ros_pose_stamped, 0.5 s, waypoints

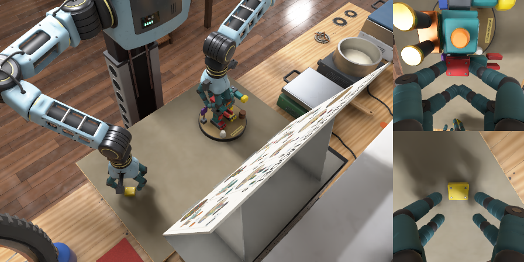R 403 -372 908, 0 0 -100, -65 -76 0, 44, tips 19 -30 131, 19 30 131, -19 30 131, -19 -30 131. L 411 -32 1033, -3 0 -100, 100 5 -3, 25, tips 19 19 130, 19 -22 131, -19 -5 125, -19 5 125. Base. Camera 853 -526 1796, -42 40 -81, 67 74 2
right_pose: {position: {x: 0.4030, y: -0.3724, z: 0.9084}, orientation: {x: -0.939, y: 0.344, z: 0.000, w: 0.002}}
right_gripper: {position: 0.0445}
right_thumb: {thumb_x: 0.0187, thumb_y: -0.0305, thumb_z: 0.1314}
right_index: {index_x: 0.0186, index_y: 0.0302, index_z: 0.1311}
right_middle: {middle_x: -0.0186, middle_y: 0.0300, middle_z: 0.1311}
right_ring: {ring_x: -0.0186, ring_y: -0.0299, ring_z: 0.1311}
left_pose: {position: {x: 0.4109, y: -0.0325, z: 1.0333}, orientation: {x: -0.690, y: -0.724, z: 0.010, w: 0.010}}
left_gripper: {position: 0.0248}
left_thumb: {thumb_x: 0.0186, thumb_y: 0.0194, thumb_z: 0.1295}
left_index: {index_x: 0.0186, index_y: -0.0216, index_z: 0.1310}
left_middle: {middle_x: -0.0186, middle_y: -0.0048, middle_z: 0.1255}
left_ring: {ring_x: -0.0186, ring_y: 0.0052, ring_z: 0.1254}
base: {forward: 0.0000, left: 0.0000, turn_left: 0.000}

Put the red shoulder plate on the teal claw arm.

right_pose: {position: {x: 0.4036, y: -0.3724, z: 0.9081}, orientation: {x: -0.939, y: 0.343, z: 0.000, w: 0.002}}
right_index: {index_x: 0.0186, index_y: 0.0303, index_z: 0.1310}
right_middle: {middle_x: -0.0186, middle_y: 0.0305, middle_z: 0.1309}
right_ring: {ring_x: -0.0186, ring_y: -0.0297, ring_z: 0.1310}
left_pose: {position: {x: 0.4112, y: -0.0320, z: 1.0219}, orientation: {x: -0.690, y: -0.723, z: 0.011, w: 0.010}}
left_gripper: {position: 0.0098}
left_thumb: {thumb_x: 0.0186, thumb_y: -0.0064, thumb_z: 0.1176}
left_index: {index_x: 0.0186, index_y: 0.0204, index_z: 0.1060}
left_middle: {middle_x: -0.0186, middle_y: 0.0170, middle_z: 0.1111}
left_ring: {ring_x: -0.0186, ring_y: -0.0159, ring_z: 0.1108}
base: {forward: -0.0001, left: 0.0000, turn_left: 0.000}
